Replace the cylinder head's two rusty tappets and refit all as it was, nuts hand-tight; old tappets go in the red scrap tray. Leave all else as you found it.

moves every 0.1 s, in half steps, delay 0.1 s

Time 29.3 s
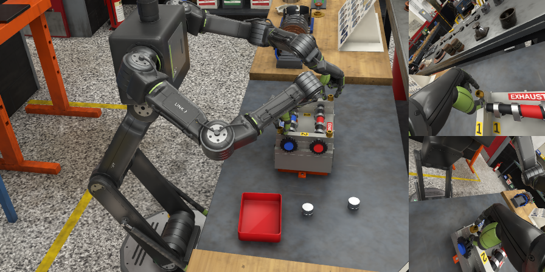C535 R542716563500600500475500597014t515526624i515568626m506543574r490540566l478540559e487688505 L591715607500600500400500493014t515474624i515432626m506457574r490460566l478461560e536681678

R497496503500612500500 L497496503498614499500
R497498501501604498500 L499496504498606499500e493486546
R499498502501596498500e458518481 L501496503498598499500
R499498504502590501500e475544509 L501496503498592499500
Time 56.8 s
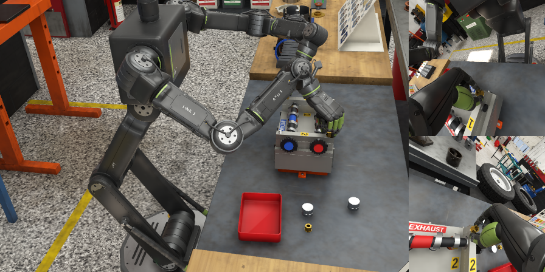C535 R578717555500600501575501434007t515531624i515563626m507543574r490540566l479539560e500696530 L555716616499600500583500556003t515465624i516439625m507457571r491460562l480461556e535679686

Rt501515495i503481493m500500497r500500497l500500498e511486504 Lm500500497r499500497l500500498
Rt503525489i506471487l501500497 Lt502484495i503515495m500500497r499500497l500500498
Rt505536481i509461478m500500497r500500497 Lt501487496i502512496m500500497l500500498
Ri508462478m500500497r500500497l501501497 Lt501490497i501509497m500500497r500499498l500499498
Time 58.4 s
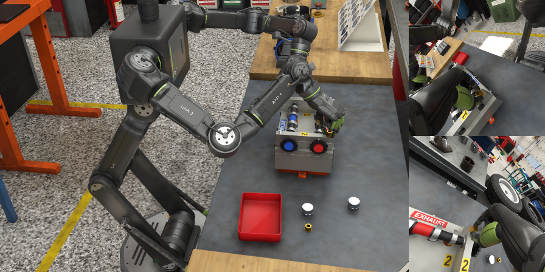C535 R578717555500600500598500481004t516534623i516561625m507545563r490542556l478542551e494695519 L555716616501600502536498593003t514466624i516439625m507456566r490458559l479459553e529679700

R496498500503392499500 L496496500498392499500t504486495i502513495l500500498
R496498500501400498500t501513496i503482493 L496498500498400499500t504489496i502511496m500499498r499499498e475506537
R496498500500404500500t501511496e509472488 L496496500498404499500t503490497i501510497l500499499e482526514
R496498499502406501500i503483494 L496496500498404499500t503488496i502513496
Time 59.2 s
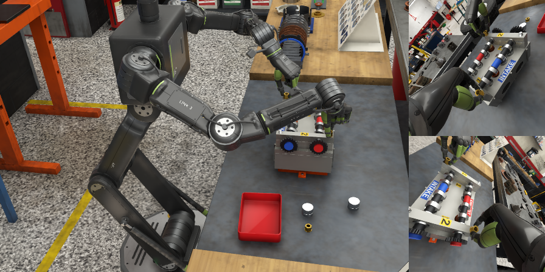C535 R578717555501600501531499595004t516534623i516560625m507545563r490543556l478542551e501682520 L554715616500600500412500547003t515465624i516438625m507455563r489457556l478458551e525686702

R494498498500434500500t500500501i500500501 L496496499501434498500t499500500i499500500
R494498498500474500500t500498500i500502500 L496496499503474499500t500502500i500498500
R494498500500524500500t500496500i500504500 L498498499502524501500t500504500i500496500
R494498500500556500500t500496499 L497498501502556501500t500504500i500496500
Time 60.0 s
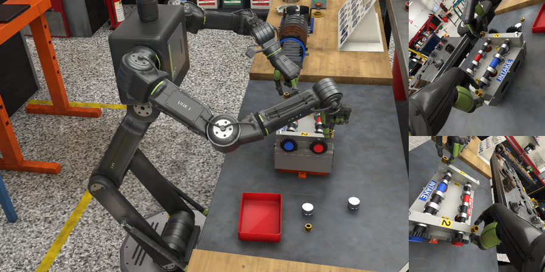C535 R578716554501600500565499576012t515528624i515567625m507544565r490543557l478541552e495688515 L554715616500600502437499578012t515472624i515433625m507456567r490458559l478459553e523683708

R497498501502598501500t500499500m500499504r500500503l501499502e478568524 L502498501497596501500m499500506r501502504l501502505
R499496502500598500500t500499500m499501503l501498503 L502496501497596501500t500501500m499500504r500501504l500500503
R499498502500600500500t500498501m499501504r500498505 L500498500498600499500m500500502r500501504l500500502
R497498501499602502500t500502501i500496500m499500506r500498506l500499505 L498498499500604500500t500497500i500503500m500500502r500500503l500500502
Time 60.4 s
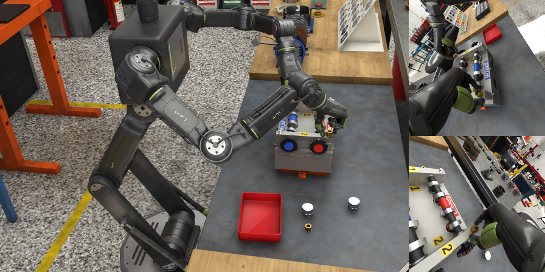C535 R578716555501600501599499514014t515527624i515568626m506544570r490542561l479539556e492699519 L555715616500600501504499600014t515474624i515433625m506457573r490460564l478460558e525681706

R497498501499608502500t500504501i500494500m500499505r500498505l500500504 L497498497500610500500t500496500i500504500
R499498502499614502500t500506500i500494500 L497498497500614500500t500496500i500504500
R497498501499596502500t500510497i501490497m501500500l501501500e542478553 L498496499500596500500t500496500i500504500
R496498500499564502500t502523491i504478491m500500497r500500497l501501498e532464521 L497496501500564500500t500499500
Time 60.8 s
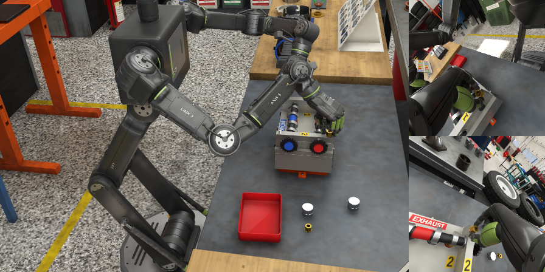C535 R578717555500600501581501441005t515533624i515562626m506543574r490540566l479539560e498699531 L555715616500600500573500569007t515469624i516437625m506457574r490460566l478461559e533680690

R496496499498498499500t499500500i500498500m500501500r500500501l501500500 L496498500500496500500t502482494i503519493m500500498r500500498l501500499
R496496500500428500500t501503499i500495499r500500501 L496498500501426498500t504467485i507534483m500500497r500500497l501500497e475506563
R494496500500390500500t502516495i501485495m500500499r500500499l500500499 L495498502501390498500t504469486i506531484m500500497
R496498500500384500500t503525490i504475489m500500497r500500497l500500497 L497496503500384500500t505470486m500500497r500500497l501500497
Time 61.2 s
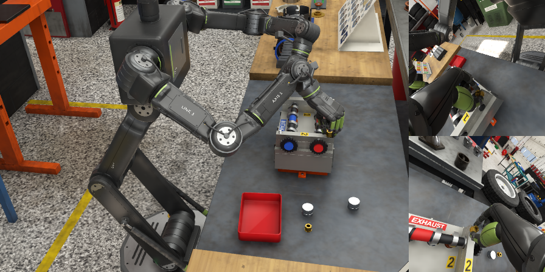C535 R578717555500600501596500473003t516534624i515562626m506544574r490540566l479539559e495697522 L554715616501600501544499590002t514466623i516440625m506457572r490460563l479461557e530681698

R497498501500390500500t501519493i504478491 L497496501498388499500t506471487i506529486m500500497r500500497
R497496501501396498500t501515495i502482493m500500497r500500497l501500497 L497496501498396499500t506474488i505526487m500500497l500500498
R496496500501400498500t502512496i500484494m500500497r500500497 L496496500498402499500t505478491i504523490m500500497r500500497l500500498
R496496499503402499500t503511496i502486495m500500497l501501498 L496496500498402499500t504482493i503519492m500500497l500500498
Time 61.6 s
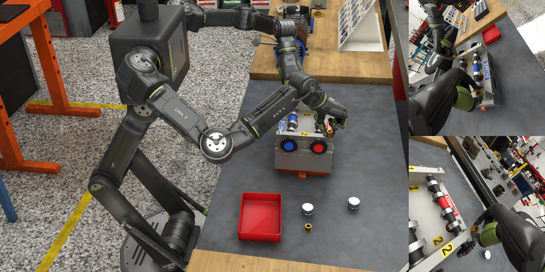C535 R578717555500600500588500547003t515535624i515562625m506544569r490540561l479539555e492693514 L555715616500600501470499595002t514465623i517440625m506457568r490460560l479461555e523680709

R498496499502402501500t502509497i502488496m500500497r500500497l500500498 L496496500499402497500t504486495i501516494m500500497r500499497l500499498
R496496500501404498500t502508497i502489496m500500497l500500498 L494498500501404498500t505488496i500514495m500500497l500499498
R496496500501404498500t502509497i502487495m500500497r500501497l500500498 L496498500500406500500
R496496500503410499500t501507498i501490497r500501499 L496496500498410499500t503492498i502510497
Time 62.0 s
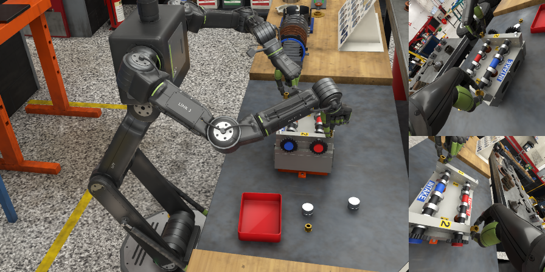C535 R578717554501600500537500593003t515535623i516562625m507544566r491540558l479540553e500685520 L555715616500600501415499553003t515466623i515439625m506457564r490459557l479460552e525683704

R495496502502426501500t500502500i500497500m500500501r500500501l500500501 L496496500499426497500t500497499i501503499m500500501
R495496502500454500500t500499500i500501500m500500502 L494496500501454498500t499501500i500499500r500500501l500500501
R496496500498504499500t500497500i500503500 L494498500501502498500t499503500i499497500
R496496500500548500500t500496500i500505500 L496498499500546500500t499505500i499496500
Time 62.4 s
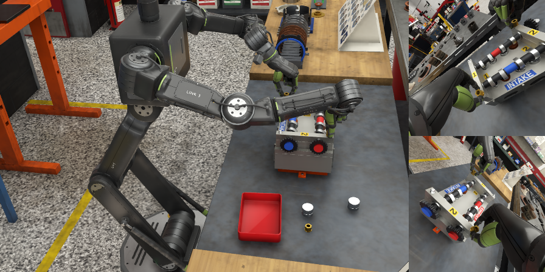C535 R578717554501600501507499600006t515532624i515564625m507544567r491540559l479540554e506678527 L554715616501600500403501525006t515467623i516436625m506457565r490459558l478459553e528686697

R494498500500566500500 L497498501500566500500
R496498500500576500500t500496500i500502500m500500502r500500502l500500502 L498496499500576500500t500502500
R499500504500588500500t500497500e455564478 L500498500500588500500e484468547
R499498504503596499500m500501503e462580509 L500498500497596501500
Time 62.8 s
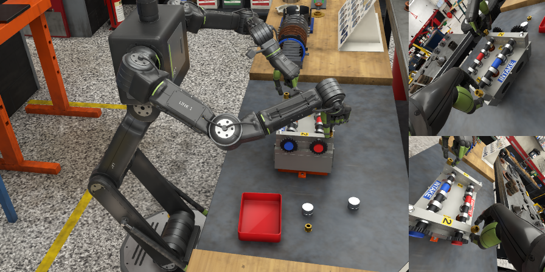C535 R578717554500600500559500581012t515528624i515567625m507544568r491540561l479539555e496690518 L554715616500600502431499573011t514471623i515433625m506457565r490459558l478459553e524681707

R499498502502596501500t500498501m500501503r500500502l500500502e472570523 L501496503497596501500t500502500m500501503r500500502l500500502
R498496499500594500500m500500502 L499496502498592499500t500502501m500502504r500502503l500500503
R497498501500594500500m499500502r500500502l500500502 L500496500498594499500t500502501m500500506r500501506l500500503
R497498501500598500500m499500502r499500502l500500502 L499496497500598500500t501502501m500499505l500500503
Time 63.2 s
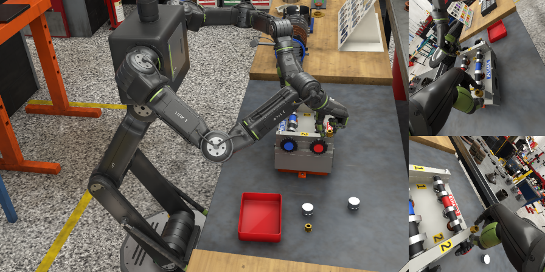C535 R578716555501600501597499524015t515526625i515567625m507544571r491540563l478539557e491701522 L554715616500600501494499600012t514473624i515433625m506458569r491461562l478460556e525678708

R499498502499602502500t500506500i500495500m500499503r499500503l501500503 L499498497500602500500t501495500i500505500m500498505r499499504l501501504
R499498502499610502500 L499498497500610500500
R499498502500608500500t500506500i500495500e539482554 L498498499497608501500t500495500i500505500
R497496501500584500500t501507498i501493498l500500499e537464527 L496498499499586502500t500492498i501509498
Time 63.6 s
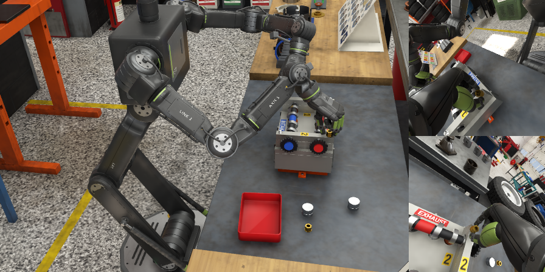C535 R578717555500600501586500449007t515532625i515564626m507543574r490540566l479539560e497702533 L555715616500600500566500575007t515469624i515437626m507456574r490460566l479460559e532679693

Rt502518493i503481493m500500497r500501498l500500497e524460492 Lt502477492i504523491m500500497r500500498l500500498
R494498498499468502500t500499500i500499500m500500501r501500500l500499500 L496498500501466498500t503469485i506531484r500500497
R494498498499410502500t500506499i501493499m499500500 L496496500501408498500t503472487i506528486m500500497l501500497
R494496498500388500500t501517494i503483494m500500498r500500498l500500499 L495496502501390498500t503473489i505526488m500500497r500500497
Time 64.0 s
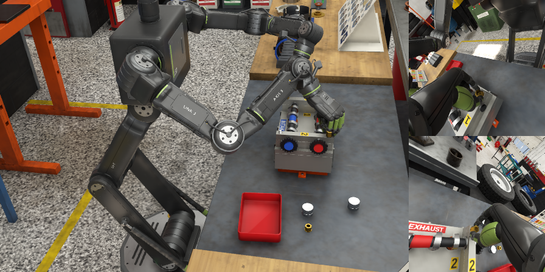C535 R578716555499600501592501460004t516534624i516563626m506543574r491540566l479538559e496698525 L554715616500600501555499584003t514466623i516440625m507456571r490460563l479460557e531680696

R496498499501388498500t502528488i505471487l501500497 L497496501501390498500t505475490i505525489m500500497r500500497l501499498e464492576
R498498499501394498500t501521492i504476490m500500497l501501497 L497496501498394499500t506477491i504522490m500500497l500500498
R498498499501400498500t501515494i503481493m500500497r500500497l501501497 L497496501498400499500t506482493i503518493m500500497r500500497l500500498e473502541
R497498501503402499500t501512496i501484494m500500497 L496496500498404499500t506486495i502515495m500500497l500500498e482524514
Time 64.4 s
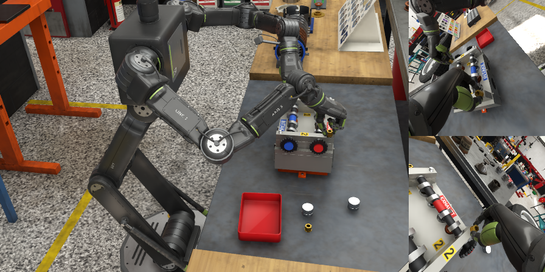C535 R578716554500600500593500536001t513536624i519562626m506544570r490540562l479539556e492695516 L554715616500600501481499598002t512465623i519440625m507456568r490460560l479460555e524679709

R497498501503402499500t504510497i498487496m500500497r500500497l500500498 L496496500501404498500t506489497i499512496m500500497r500499497l500499498
R498498499501404498500t504510497i499488496m500500497r500500497l500500498 L496496500501404498500t506490497i501511496m500500497l500499498e504526478
R498498499501404498500t504510497i501489496m500500497l500500498 L496498500499402497500t504492498i501510497r500499498l500499498
R497498501500404500500t502508498i501490497m500500497r500501497l500501498 L496498499498402499500t503494498i501509497m500499498r500499498
